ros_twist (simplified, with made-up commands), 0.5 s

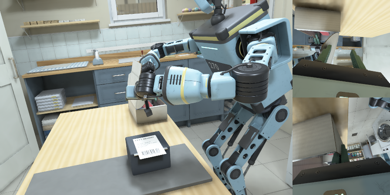R 447 -58 854, -4 71 -70, -100 -5 1, 3. L 585 145 944, 13 -88 -46, 98 6 18, 61. Base. Camera 678 1002 1220, -15 -94 -31, -98 19 -9

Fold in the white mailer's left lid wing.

right_twist: {linear: {x: 0.000, y: 0.000, z: 0.000}, angular: {x: 0.00, y: 0.00, z: 0.00}}
right_gripper: {position: 0.000}
left_twist: {linear: {x: -0.008, y: -0.099, z: -0.003}, angular: {x: -0.01, y: -0.02, z: 0.01}}
left_gripper: {position: 0.062}
cmd_vel: {linear: {x: 0.000, y: 0.000}, angular: {z: 0.000}}
